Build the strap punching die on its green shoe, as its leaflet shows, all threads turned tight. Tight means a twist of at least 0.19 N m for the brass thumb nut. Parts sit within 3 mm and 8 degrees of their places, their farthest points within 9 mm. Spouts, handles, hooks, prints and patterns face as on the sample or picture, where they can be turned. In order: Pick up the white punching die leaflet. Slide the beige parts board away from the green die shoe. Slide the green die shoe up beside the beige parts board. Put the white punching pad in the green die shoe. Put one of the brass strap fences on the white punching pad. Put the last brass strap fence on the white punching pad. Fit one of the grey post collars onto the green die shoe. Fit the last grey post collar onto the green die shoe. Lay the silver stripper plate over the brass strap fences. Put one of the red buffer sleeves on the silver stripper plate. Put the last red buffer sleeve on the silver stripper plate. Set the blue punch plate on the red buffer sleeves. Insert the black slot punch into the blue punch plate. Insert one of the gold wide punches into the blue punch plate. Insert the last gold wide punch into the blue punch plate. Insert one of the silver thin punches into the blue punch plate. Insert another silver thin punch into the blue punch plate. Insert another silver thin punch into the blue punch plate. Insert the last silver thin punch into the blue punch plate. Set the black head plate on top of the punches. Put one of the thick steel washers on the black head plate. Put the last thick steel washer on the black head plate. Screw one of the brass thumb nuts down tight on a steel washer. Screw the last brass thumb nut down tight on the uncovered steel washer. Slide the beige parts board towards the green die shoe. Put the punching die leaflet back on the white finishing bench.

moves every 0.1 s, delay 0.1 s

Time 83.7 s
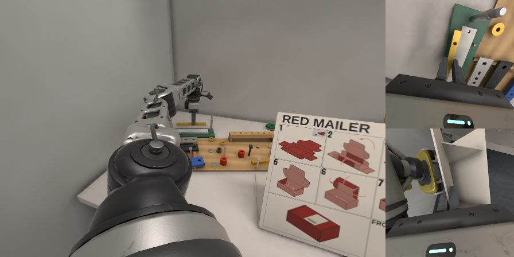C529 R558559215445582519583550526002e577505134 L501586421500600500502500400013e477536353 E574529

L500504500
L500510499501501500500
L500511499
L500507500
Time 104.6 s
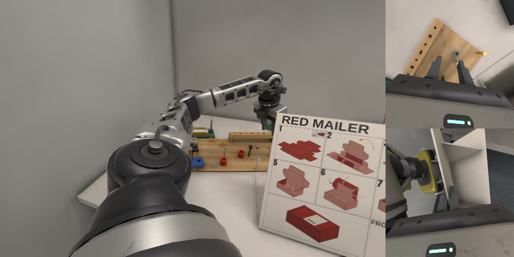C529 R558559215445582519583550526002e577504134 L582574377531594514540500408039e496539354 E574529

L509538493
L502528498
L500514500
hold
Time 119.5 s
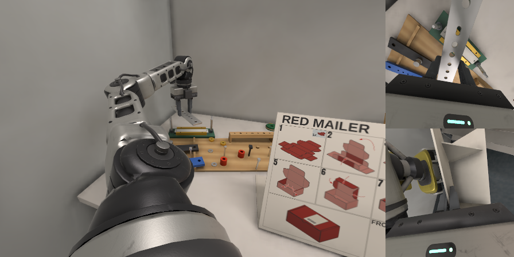C529 R558559215445582519583550526002e577504134 L491566407500600501584500554042e456527346 E574529

L504499504500481500500
L505499504500481500500
L505499504500481500500
L504499503500481500500
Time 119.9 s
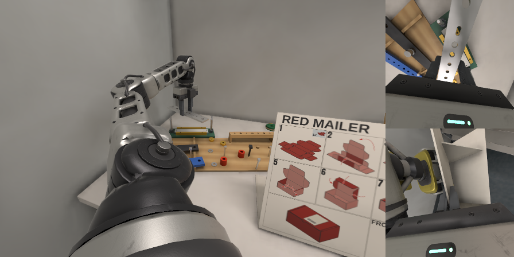C529 R558559215445582519583550526002e577504134 L493566409499600500566500575042e459528348 E574529

L503499503500481500500
L503499503501481500500
L504499503501481500500
L504499503500481500500
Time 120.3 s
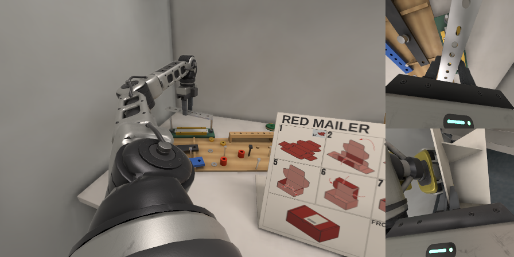C529 R558559215445582519583550526002e577504134 L495566410499600500541500591042e461529349 E574529

L503500503500481500500
L503500503500481500500
L503499503500482499500
L503500503500483500500
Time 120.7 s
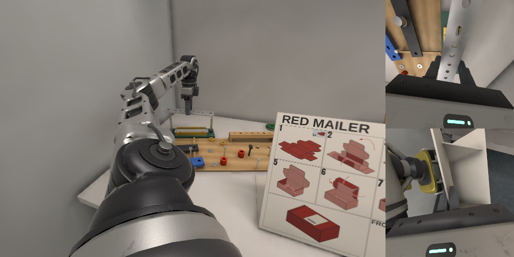C529 R558559215445582519583550526002e577504134 L496566412499600500514500599042e464530350 E574529

L505504504500489500500
L507508505
L504506504
hold
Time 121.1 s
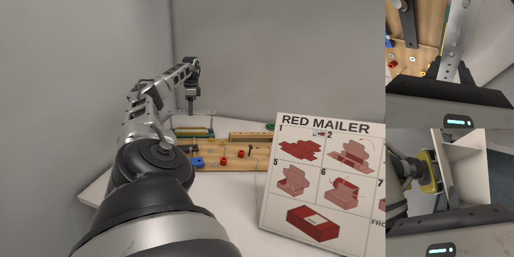C529 R558559215445582519583550526002e577504134 L498568414499600500497500600042e467532351 E574529

hold
L500499500
L500500500
L500505500
L499509500500501500500
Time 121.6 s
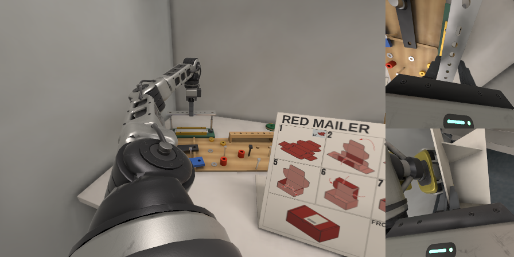C529 R558559215445582519583550526002e577504134 L499569414499600500498500600042e468532351 E574529

L500510500
L500509500
L500510500
L500512500
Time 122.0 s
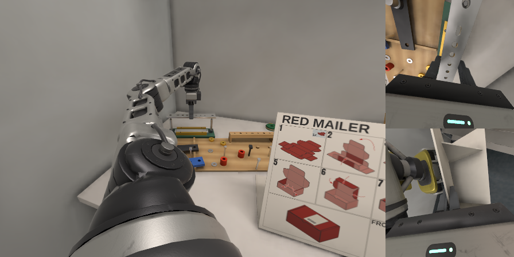C529 R558559215445582519583550526002e577504134 L499573414499600500498500600042e467531351 E574529

L500514500
L499516500
L500519500
L500519500
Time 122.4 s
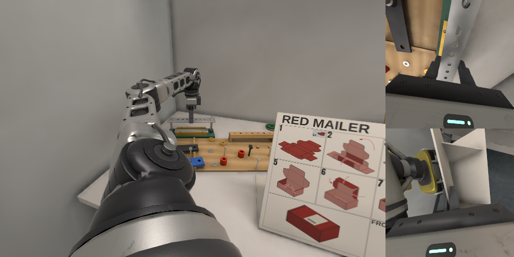C529 R558559215445582519583550526002e577504134 L499579414499600500498500600042e466531350 E574529

L500519500
L500519500
L500516500
L500511500
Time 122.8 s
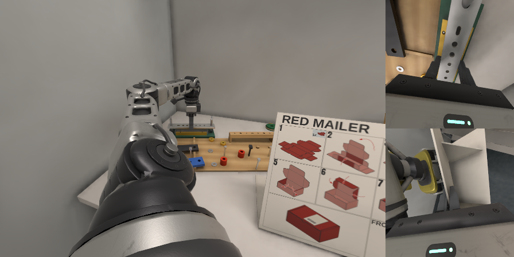C529 R558559215445582519583550526002e577504134 L499588414499600500498500600042e465531350 E574529

L500505500
hold
hold
L500501500500500500512
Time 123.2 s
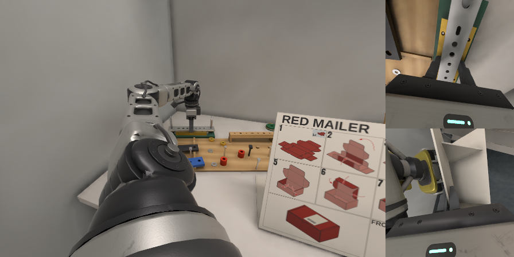C529 R558559215445582519583550526002e577504134 L499591414500600500498500600042e466531350 E574529

hold
hold
hold
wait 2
L500486499
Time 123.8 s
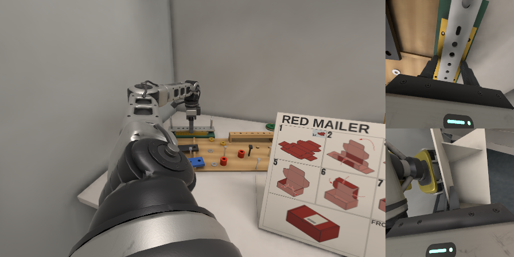C529 R558559215445582519583550526002e577504134 L499591414499600500498500600054e466531350 E574529

L502472496e496500500
L508465484500503500500
L516468471500506500500
L520477462500508500500
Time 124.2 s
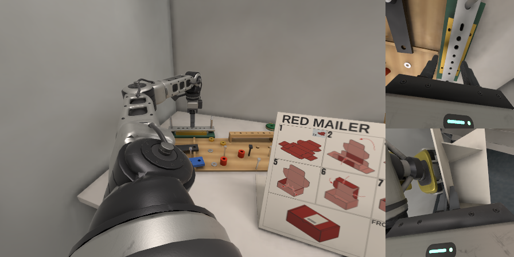C529 R558559215445582519583550526002e577504134 L501580410500600500501500600054e463531350 E574529

L523485457500510500500
L525490455499510500500
L526491454499510500488
L526492454499510500500
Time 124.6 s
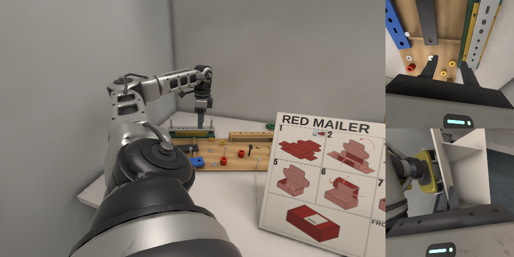C529 R558559215445582519583550526002e577504134 L512573392499600501515499599054e457527346 E574529

L526493453499510499500e499503500
L526493453499510499500
L526495454499510500500
L525503455499510500500
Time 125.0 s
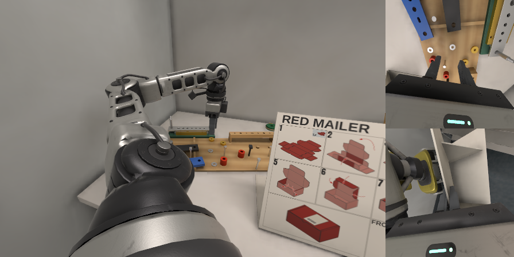C529 R558559215445582519583550526002e577504134 L523570372500600501530499595042e456527346 E574529

L523514459499510500500
L515529472
L508541486
L502538496
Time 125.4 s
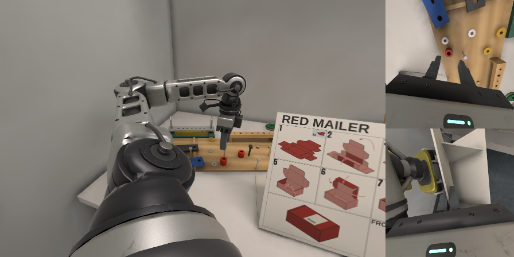C529 R558559215445582519583550526002e577504134 L531578358499600500540500592042e460529348 E574529

L500527499
L500513500
L500504500
hold
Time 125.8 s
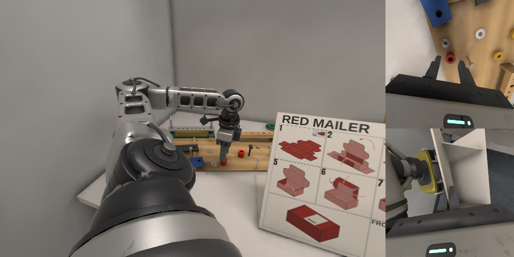C529 R558559215445582519583550526002e577504134 L531588357500600500540500592042e460528348 E574529

hold
L501509501500501500500
L502517502
L501519501
L500515501
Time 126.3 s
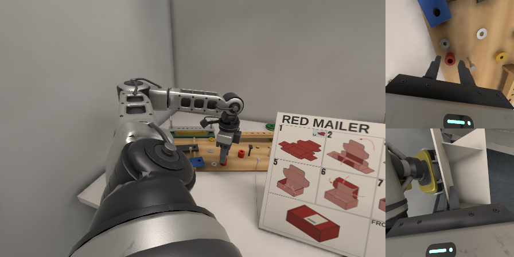C529 R558559215445582519583550526002e577504134 L532592357500600500540500591042e461529348 E574529

L500508500
hold
hold
L499500500500500499460
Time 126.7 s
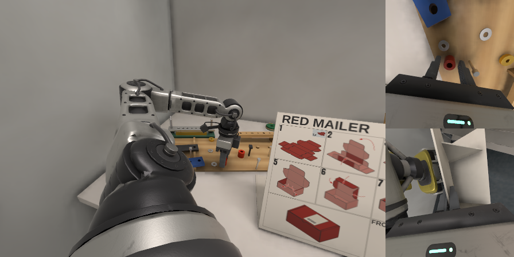C529 R558559215445582519583550526002e577504134 L532596357500600500540500591042e461529349 E574529

L499500500500500499460
L500500500500500500464
hold
hold
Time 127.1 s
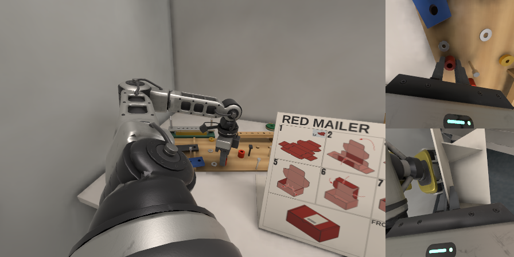C529 R558559215445582519583550526002e577504134 L532596357500600500540500591024e461529349 E574529

hold
L500486500
L500472501
L499463504
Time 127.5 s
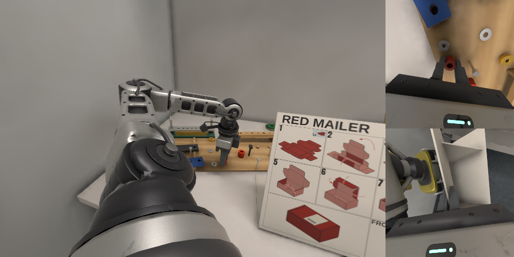C529 R558559215445582519583550526002e577504134 L532594357500600500540500591024e461529348 E574529

L499462510
L498465522500502500500e504505502
L497471533500504500500
L496477542500505500500
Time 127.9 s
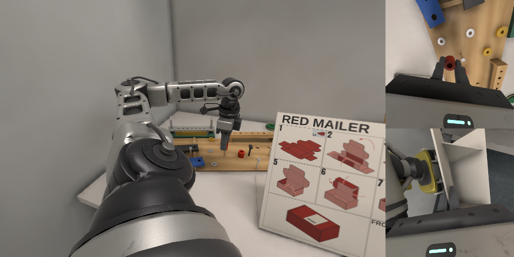C529 R558559215445582519583550526002e577504134 L531578362500600500541500591024e460529348 E574529

L495482547500505500500
L495484549501505500500
L495485551501505500500
L495485551501505500500
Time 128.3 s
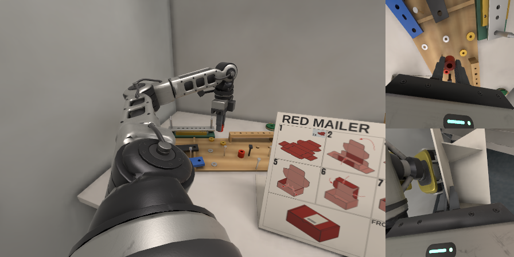C529 R558559215445582519583550526002e577504134 L529569381501600499548500588024e466531351 E574529

L495485551501505500500
L495486549502506501500
L496489546502506501500
L497495537501504501500
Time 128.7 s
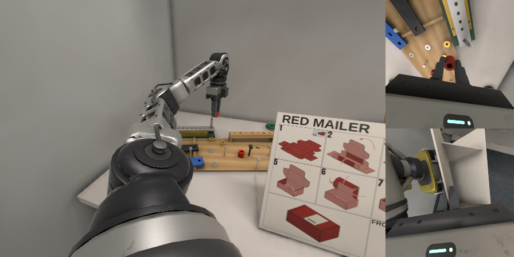C529 R558559215445582519583550526002e577504134 L526563403501600499555500584024e481536354 E574529

L497501526
L498502515
L499501507
hold
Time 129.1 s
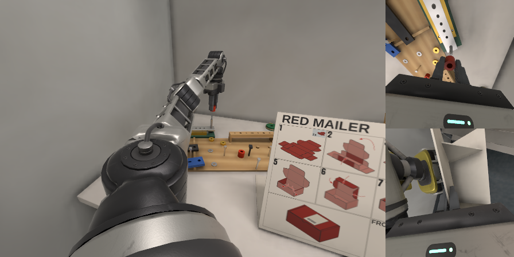C529 R558559215445582519583550526002e577504134 L525562414500600499558500582024e494533354 E574529

hold
L499508501
L499516501
L499517501500499499500
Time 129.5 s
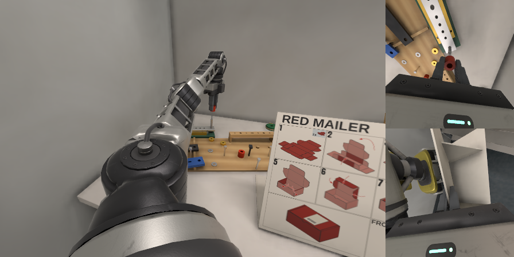C529 R558559215445582519583550526002e577504134 L525564415500600500558500582024e494533354 E574529

L500513500
L500510500
L500510500
L500511501
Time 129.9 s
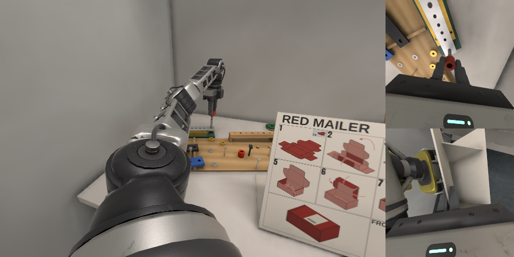C529 R558559215445582519583550526002e577504134 L525570415501600500557499582024e491536354 E574529

L500513500
L500517500
L500521500
L500524500
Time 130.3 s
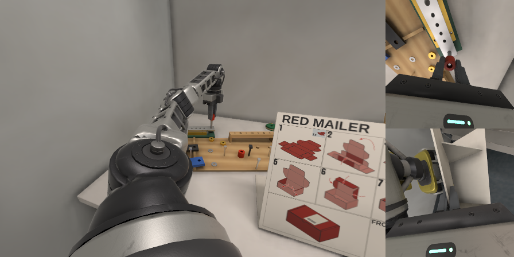C529 R558559215445582519583550526002e577504134 L525576415501600500557499582024e489538354 E574529

L500525500
L500520500
L500513500
L500506500
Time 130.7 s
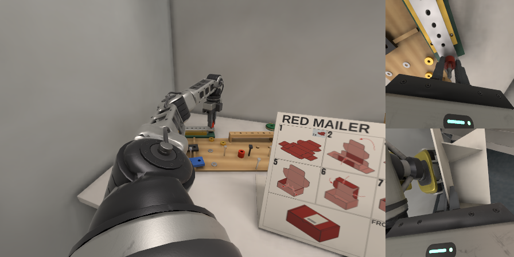C529 R558559215445582519583550526002e577504134 L525586415501600500557500582024e487541354 E574529

hold
hold
L500501500500500500514
hold
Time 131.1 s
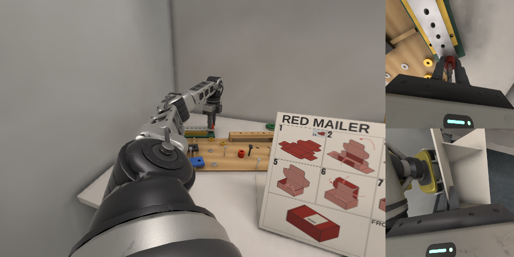C529 R558559215445582519583550526002e577504134 L525587415501600500557499582024e487541354 E574529

hold
hold
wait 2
L500485501
L500470500
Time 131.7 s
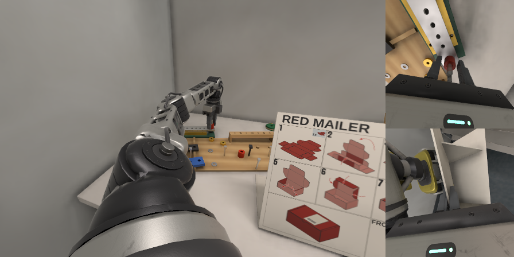C529 R558559215445582519583550526002e577504134 L525587415500600500557500582038e486541354 E574529

L500457499
L500452498
L507457488
L514469476500500501504
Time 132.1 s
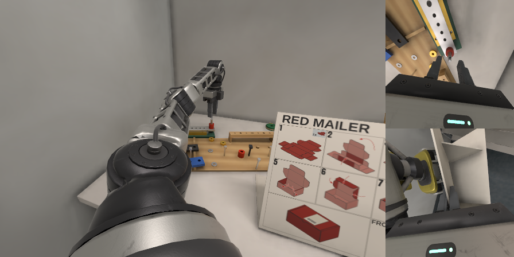C529 R558559215445582519583550526002e577504134 L525568414501600500557499582038e490537354 E574529

L520490466
L523508459
L524519456499501500500
L525521455
